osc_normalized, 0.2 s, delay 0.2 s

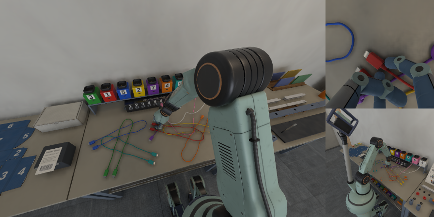R 471 141 19, 18 36 -92, -40 -83 -40, 26, tips 0 28 102, 15 9 147, -15 9 147. Base. Camera 60 192 644, 64 -16 -75, -24 -97 0

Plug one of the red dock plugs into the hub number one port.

[0.000, 0.000, 0.000, 0.000, 0.000, 0.000, 0.78, 0.000, 0.000, 0.000, -0.059, -0.040, -0.006, 0.063, -0.037, -0.012, 0.000, 0.000, 0.000]
